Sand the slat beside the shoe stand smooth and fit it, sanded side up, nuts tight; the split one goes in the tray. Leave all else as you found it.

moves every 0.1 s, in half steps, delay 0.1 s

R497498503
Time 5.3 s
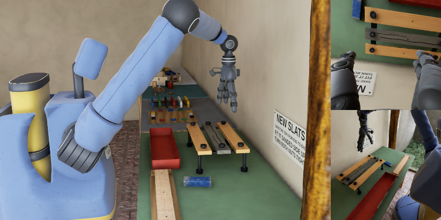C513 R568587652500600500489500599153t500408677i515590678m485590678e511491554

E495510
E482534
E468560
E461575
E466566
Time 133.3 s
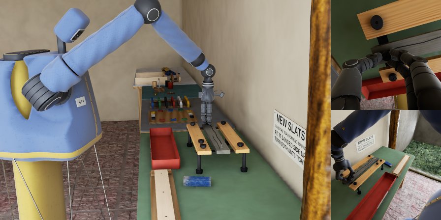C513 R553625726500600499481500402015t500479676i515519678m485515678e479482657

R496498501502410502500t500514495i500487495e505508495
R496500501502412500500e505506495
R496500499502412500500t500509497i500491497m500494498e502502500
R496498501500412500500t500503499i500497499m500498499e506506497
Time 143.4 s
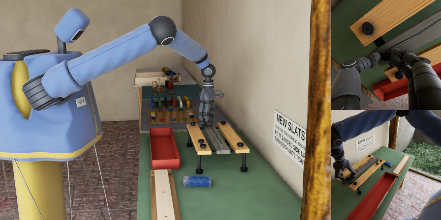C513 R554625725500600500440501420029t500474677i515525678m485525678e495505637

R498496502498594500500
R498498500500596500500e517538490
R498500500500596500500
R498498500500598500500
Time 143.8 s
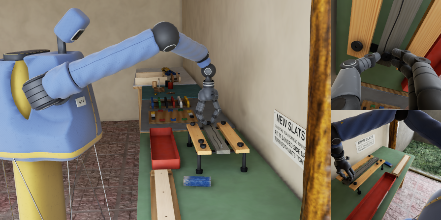C513 R554625725500600500403500474029t500474677i515525678m485525679e498511634

R498498502498596500500
R498498500498596502500
R498498500500594502500e506516501
R498498500500592500500e501498504
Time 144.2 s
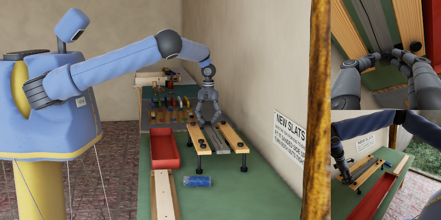C513 R554625725500600500410500543029t500474677i515525678m485525679e500518632

R498496500498588500500
R496498503498588500500e504514501
R498500500500588500500e502508500
R498498500500588500500e499496504
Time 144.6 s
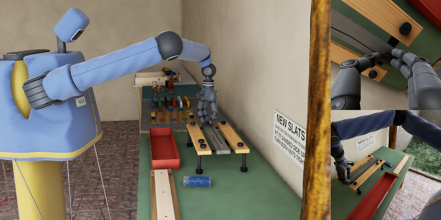C513 R554625725500600500454500589029t500474677i515525678m485525679e501519632

R498496500500588500500e500500502
R498496502500588500500e500500502
R498498500500588500500e500500502
R498500500500588500500
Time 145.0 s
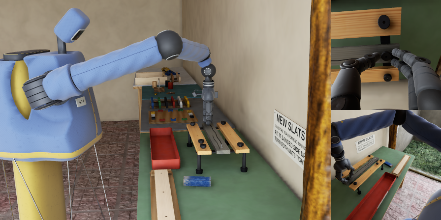C513 R554625725500600500515500599029t500474677i515525678m485525679e500518632

R496500501500586500500e504512499
R496500501500588502500t500506500i500495500m500494500e500502502
R496498501500592500500
R496498503500578500500t500506500i500495500m500494500e508520497
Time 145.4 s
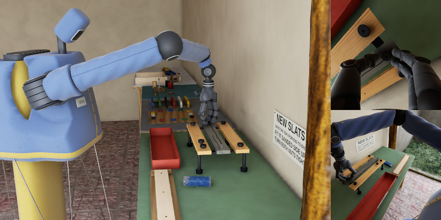C513 R554625725500600500571500571027t500475677i515524678m485524679e500519632

R498500500500544500500t500500499i500495500m500494500
R498498502i500499500m500494500
Rm500494499
Rt500504499i500497499m500498499
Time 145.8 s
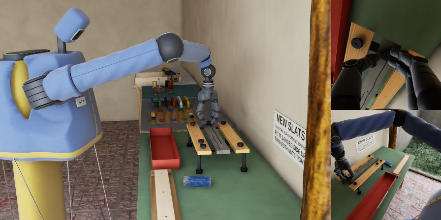C513 R553625724500600500591500541020t500477677i515520679m485517679e501521631

R498498502500482500500t500509498i500494498m500496498e495486509
R498496500500446500500t500512496i500491497m500493497
R498496502500416500500t500512496m500492497e486462516
R498496502500404500500i500491497
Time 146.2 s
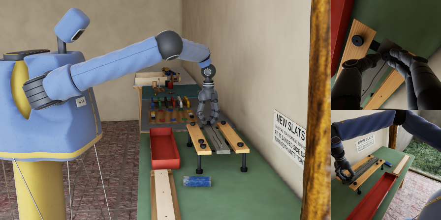C513 R554625724500600500583500555017t500478677i515519678m485516678e500518632

R500494502500404500500t500513495i500490496m500490496
R500494502500404500500t500514495i500489496m500489496
R498496502502402500500t500515495i500488496e484464518
R498494502502402498500
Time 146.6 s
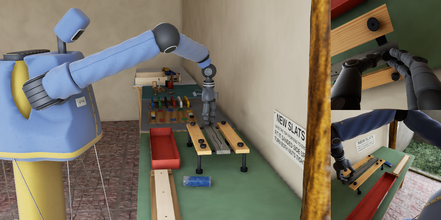C513 R554625725499600500529500596016t500479676i515519678m485516678e497510635

R498494502500404498500t500515494
R499496504500404500500
R499496504500402500500e481466525
R497496505502402500500
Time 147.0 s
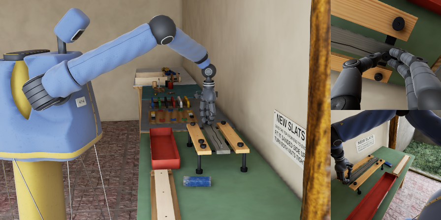C513 R554625725500600499461500592016t500479677i515518678m485515678e494502639

R496496503502404498500
R496496503500404500500e478466529
R496496503500404500500
R497496505500404500500
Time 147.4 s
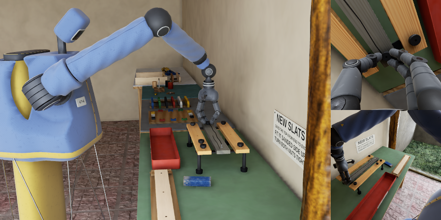C513 R554625725500600500411500545016t500479676i515518678m485515678e489494644

R496496503502404500500e476468532
R496496503502402500500
R494496503502404498500
R494498503502404498500
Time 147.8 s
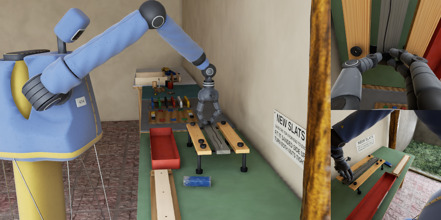C513 R554625726500600500403499477016t500479676i515518678m485515678e483487652

R496496501502404500500
R496498501500408500500e494496515
R496498501500412500500e499500506
R496498501502412500500e504504497
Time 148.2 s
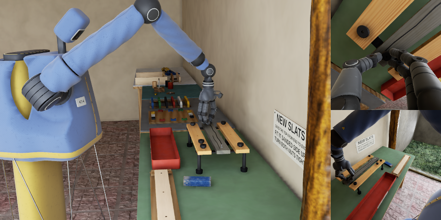C513 R554625726500600500439500421016t500479676i515519678m485515678e479482657

R496496501502412500500e507506493
R496496501502414500500e505506495
R496498501500414500500e504506497
R496498501500412500500e501502504
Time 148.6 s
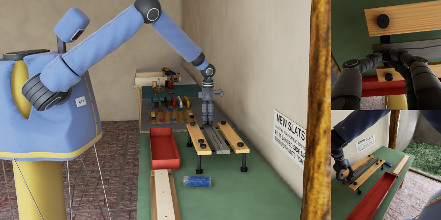C513 R553625725500600500497500400015t500479676i515519678m485515678e479482656

R498496500502412500500e502502500
R496496501502412500500e505506493
R496496499500412500500e504506497
R498496500500428500500e502504502
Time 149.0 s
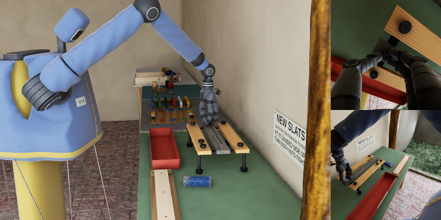C513 R553624725500600500556500417015t500479676i515519678m485515678e479481656

R498496502500462500500
hold
hold
R496492501e507508491
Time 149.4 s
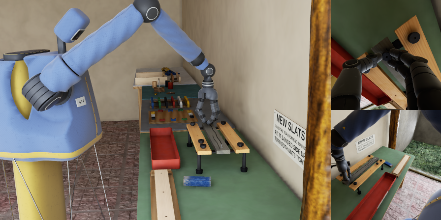C513 R553624725500600500580500440015t500480676i515519678m485515678e478481657

R496484501e508508485
R498478500e508506483
R496476501500502500500e509506480
R487478492500518500500t500511496i500489496m500492497e518514457
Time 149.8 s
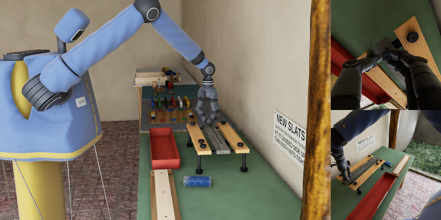C513 R553622725500600500580500440015t500479676i515519678m485515678e479481654

R479482479500538500500t500509497i500491496m500494497e522518440
R469488466500558500500
R462494463500570500500t500511496i500490496m500492497
R456496462500574500500t500513495i500489496m500491497
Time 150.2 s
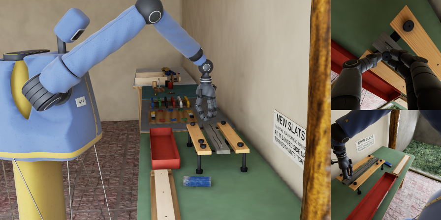C513 R549619721500600501563500423016t500479676i515519678m485516678e482483643

R456498462498576500500t500514495i500487496m500490497
R456498462498576502500
R458500462498574502500
R463502465498570502500m500490496
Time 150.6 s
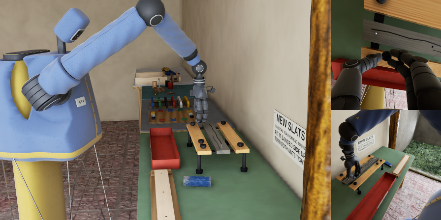C513 R541619713501600500514500401016t500479676i515519678m485515678e484485628

R467508470498564500500e508520454
R477516483500540500500e509518475
R489524493
R496526501t500512496i500489496m500492497
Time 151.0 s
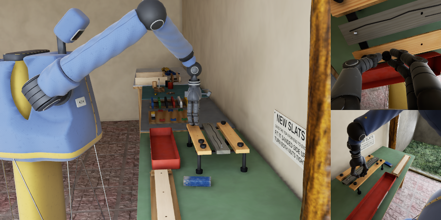C513 R534621706501600500472501404015t500479676i515519678m485515678e485488618

R498524502t500507497i500493497m500495498
R498514502t500502499i500498499m500498499
Rt500499500i500501500m500501500
Rt500498500i500502500m500502500
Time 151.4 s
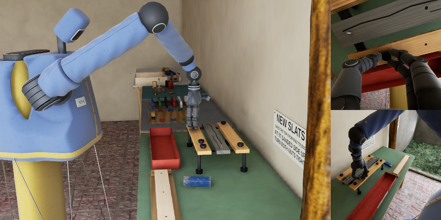C513 R534626706500600500471500404017t500478676i515519678m485516678e487491618

Rt500497500i500503500m500503500
Rt500496500i500504500m500504500
Rt500494500i500507500m500510500
Rt500497500i500505500m500508500
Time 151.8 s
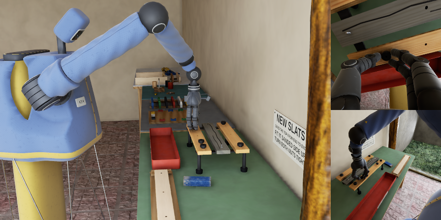C513 R534626706501600500471500404023t500475677i515522678m485518678e487491618

hold
hold
hold
hold
R498482502
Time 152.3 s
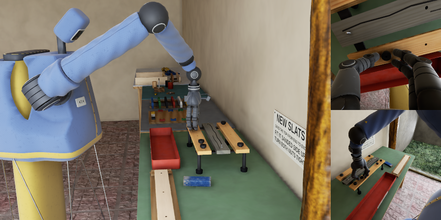C513 R534626706501600500471500404033t500472677i515527678m485526678e487491618

R500468500498502500500t500496500i500504500m500504500
R509460491498514500500t500488500i500512500m500513500
R517466479498532502500t500487500i500513500m500514500
R535478459500556502500
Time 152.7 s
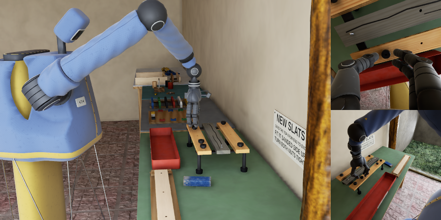C513 R535621705501600500468500405040t500468677i515530678m485530678e485489617

R548490443500576500500
R555496434500588500500
R555496434500590500500e512534454
R552496436498588500500
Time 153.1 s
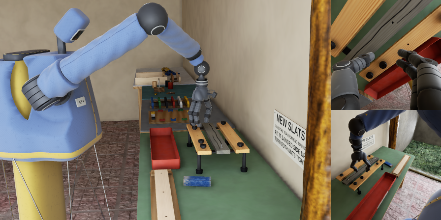C513 R544618694500600500426500432060t500459677i515540678m485541678e486494608

R550494440498584500500
R542496452498568500500
R529498464498548500500
R514498484498524498500
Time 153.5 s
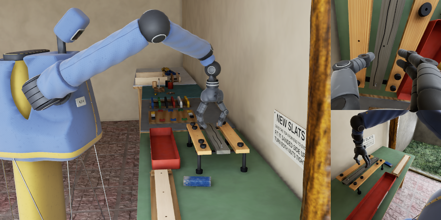C513 R554617681499600501401499484060t500458677i515540678m485541678e488500599

R503498495500510498500
hold
hold
hold
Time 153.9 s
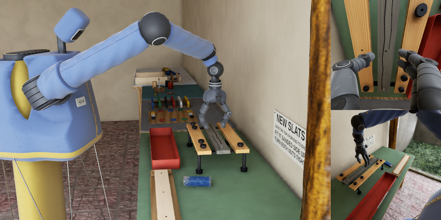C513 R556618679499600501400499496060t500458677i515540678m485541678e488501597

hold
R499496504
R499496504
hold
hold
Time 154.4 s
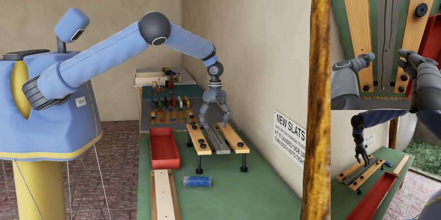C513 R556617679500600500400500496060t500458677i515540678m485541678e488501598

R498514502498500500500m500499500
R496528503
R496536503
R498532500
R496530501e508516503
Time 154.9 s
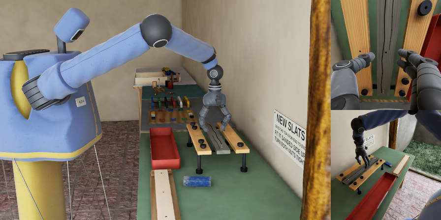C513 R556622679499600500400499496060t500458677i515540678m485540678e490504598

R498526502e507514503
R499524504
R498522502
R498512502
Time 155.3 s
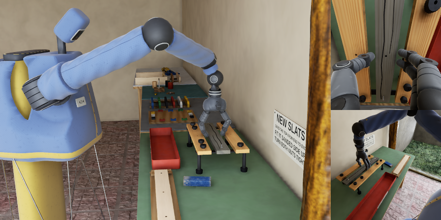C513 R556629679499600500400499496059t500458677i515540678m485540678e491507598

R498506502t500504500i500496500m500496500
Rt500505500i500497500
Rt500516497i500488498m500488498
Rt500526492i500481495m500480495
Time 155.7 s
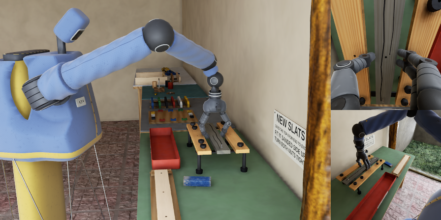C513 R556630679499600500400499496055t500461677i515538678m485538678e491507599

Rt500529490i500478494m500477494
Rt500530490i500476494m500476494
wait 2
R496496503
R496488503
R496480503
R498474502
